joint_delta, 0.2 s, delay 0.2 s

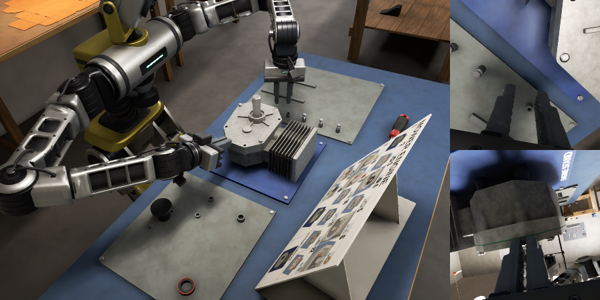R joints 94 71 -107 126 -36 25 112, 378 -89 934, 18 91 -37, -98 20 0, 5. L joints 104 41 -96 102 -78 91 -3, 436 158 927, -1 0 -100, -90 -44 1, 24. Torso joints 315. Base. Camera 770 -687 1577, -40 61 -68, 87 49 -7

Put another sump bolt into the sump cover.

R500494499500499497502502 L495504455421488468802500 B500500500
